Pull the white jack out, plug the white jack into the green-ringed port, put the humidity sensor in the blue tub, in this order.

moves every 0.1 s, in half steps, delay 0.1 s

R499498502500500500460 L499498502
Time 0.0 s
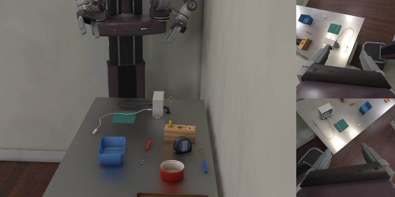C521 R426612768526578444445464424094e422505830 L525623775446577465484531594094e541517820

R506506496500498500460
R516518487503496499460
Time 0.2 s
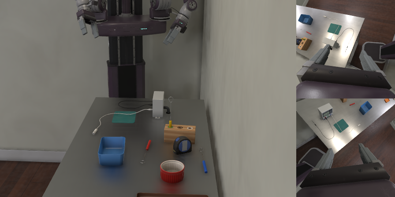C521 R427612768526578444445464424064e422505830 L525623776446577465484531594094e541517821

R532534474505492498467
R548550461505488498500 L500500500
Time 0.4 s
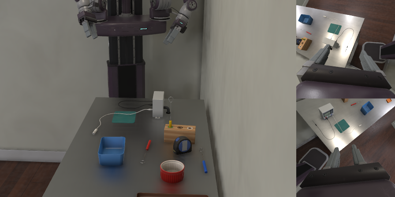C521 R429615766528579445447465423025e422506827 L525623776446577465484531594094e541517821

R560562453506486496500
R565566451506484496500
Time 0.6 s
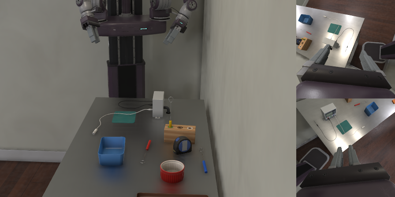C521 R436623760532580450451469419021e422512814 L525623776446577465484531594094e541517821

R566568449506484496500
R565566451507484494500
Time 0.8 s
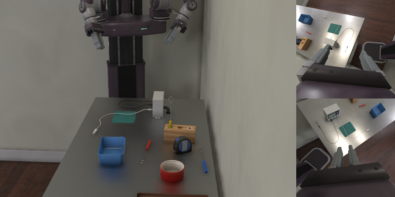C521 R442629756535581453455471416021e422515809 L525624775446577465484531594094e541517821

R563566450507484494500
R563566450506484496500
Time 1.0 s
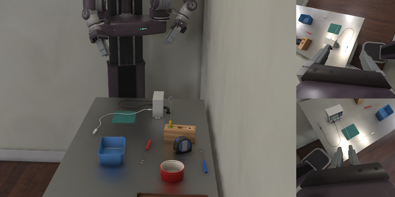C521 R449636750539582458459474412021e425521799 L525624775446577465484531594094e541517821

R563566450506484496500
R563566450506484496500
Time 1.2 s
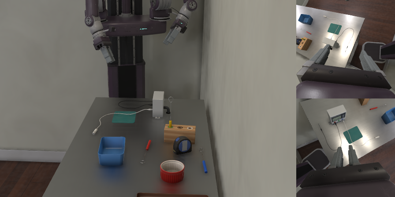C521 R456644745542582462464477409021e428528790 L525624775446577465483531594094e541517821

R563566450506486496500
R564564448504486495500
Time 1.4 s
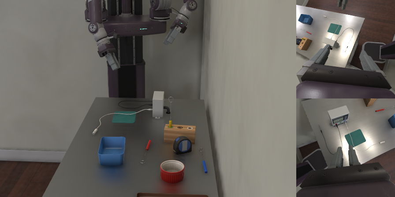C521 R463651739546583468469480407021e432535782 L525624775446577465484531594094e541517821

R564566448504484495500
R564566448507484494500
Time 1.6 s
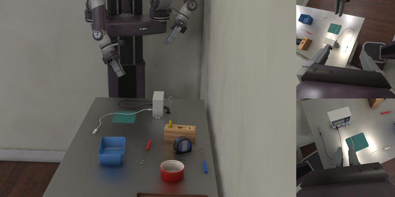C521 R470658734548583472474483405021e436543776 L525624775446577465483531594094e541517821

R564564448507486494500
R562564447506486496500
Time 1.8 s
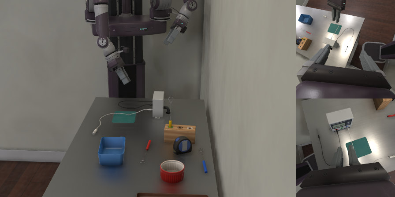C521 R477666728551583478480487403021e439552770 L525624775446577465483531594094e541517821

R562564447504486495500
R561564449504486495500
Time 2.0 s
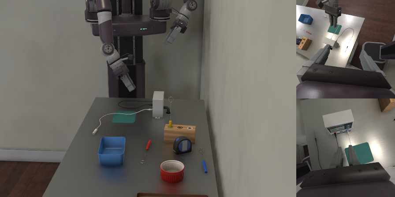C521 R485675721554583484486490401021e445566764 L525624775446577465483531594094e541517821

R549552457504488495500
R536536469501492496500
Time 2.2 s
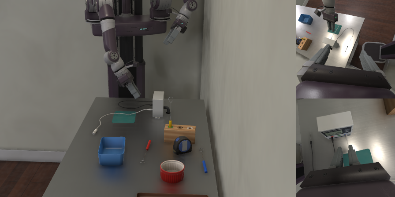C521 R491681717556582489491493401021e447577762 L525624775446577465483531594094e541517821

R520520482499496497500
hold
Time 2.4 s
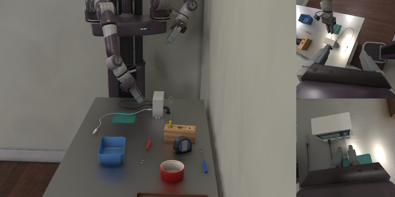C521 R493683715557582491493493400021e447580762 L525624775446577465483531594094e541517821

hold
R497498501500500500500
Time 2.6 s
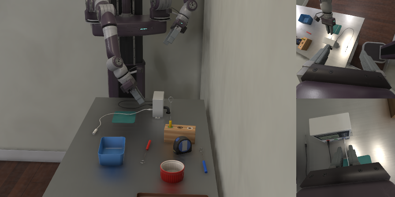C521 R494684714557582490493493400021e448582762 L525624775446577465484531594094e541517821

R500498500
R500498500
